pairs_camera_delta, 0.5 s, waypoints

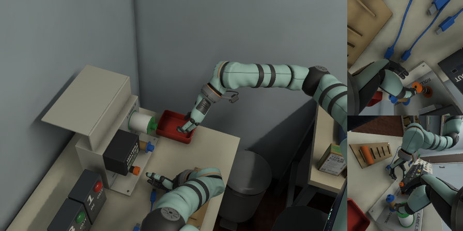R 33 25 1033, -57 37 74, -34 71 -62, 37, tips 13 15 104, 18 64 105, 4 64 105. L -70 189 1018, -94 -28 20, -5 -47 -88, 36, tips 13 -15 104, 18 -64 105, 4 -64 105. Base. Camera 968, 3 -65 -76

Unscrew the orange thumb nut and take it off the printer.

R: position x=+0 y=+0 z=+0 grip=+1 thumb thumb_x=+0 thumb_y=+0 thumb_z=+0 index index_x=+0 index_y=+0 index_z=+0 middle middle_x=+0 middle_y=+1 middle_z=+0 | L: position x=-40 y=-18 z=+9 rotation rx=-25.2 ry=-7.7 rz=+5.6 grip=+1 thumb thumb_x=+0 thumb_y=+0 thumb_z=+0 index index_x=+0 index_y=+0 index_z=+0 middle middle_x=+0 middle_y=-1 middle_z=+0
